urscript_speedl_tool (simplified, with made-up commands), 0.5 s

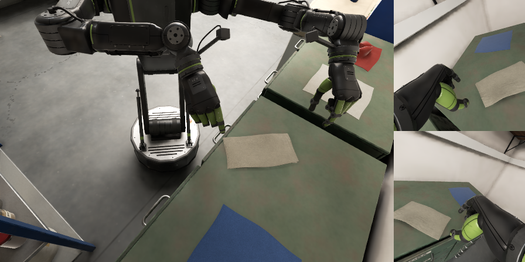R 86 436 328, 42 90 -13, 16 -21 -96, 32, tips 15 14 124, 15 79 126, 6 44 74, -10 40 66, -22 39 59. L 369 434 362, -14 96 -23, -15 21 97, 33, tips 15 -14 125, 15 -80 126, 6 -44 74, -10 -40 66, -22 -39 60. Camera 683, 5 83 56, 100 -6 0

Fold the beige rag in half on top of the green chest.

halt
